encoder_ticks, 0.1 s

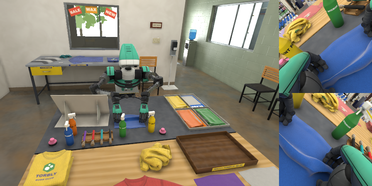R joints 89 35 -66 79 52 -68 38, 715 -156 17, 4 4 -100, 100 7 4, 46, tips 15 19 124, 21 78 125, 4 80 125, -13 78 122, -28 80 109. L joints 109 18 -97 62 76 -51 41, 734 23 17, 1 -11 -99, -98 20 -3, 48, tips 15 -16 124, 21 -79 125, 4 -80 126, -13 -79 121, -28 -81 109. Torso joints 133. Base. Camera 1897 -252 806, -89 20 -41, 20 98 4
3059,2447,1302,2942,2635,1279,2476,46,15,19,124,21,78,125,4,80,125,-13,78,122,-28,80,109,3286,2252,945,2748,2912,1469,2515,48,15,-16,124,21,-79,125,4,-80,126,-13,-79,121,-28,-81,109,133,0,0,2048

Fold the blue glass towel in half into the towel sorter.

3055,2446,1300,2939,2632,1285,2476,25,15,27,123,21,73,125,4,77,125,-13,74,122,-28,77,109,3281,2250,942,2746,2911,1473,2514,36,15,-27,123,21,-74,125,4,-77,126,-13,-74,121,-28,-76,109,133,0,0,2048
